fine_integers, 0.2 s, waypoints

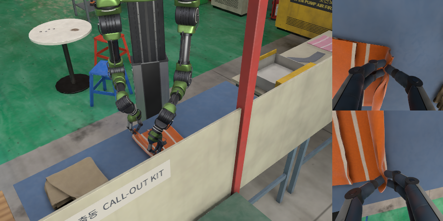R 305 -170 83, 8 -11 -99, 41 -90 13, 0, tips 0 -14 144, 12 1 146, -12 2 145. L 513 -75 83, 3 -10 -99, 51 -86 10, 0, tips 0 2 144, 12 -10 145, -12 -12 145. Base. Camera 1834 -191 1367, -79 12 -60, 18 98 -4
30510,-17008,8339,29479,6331,826,0,0,-1388,14395,1151,71,14589,-1152,191,14528,51280,-7512,8255,29312,7983,3,0,0,203,14363,1152,-1045,14520,-1151,-1167,14467,0,0,0

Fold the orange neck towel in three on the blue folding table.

29040,-13957,9480,29139,6258,1057,0,0,1754,12533,1151,-2421,12992,-1152,-2103,13153,49845,-4598,9375,28845,7856,45,32,0,-2578,12373,1152,1410,13287,-1152,963,13383,-7,2,1
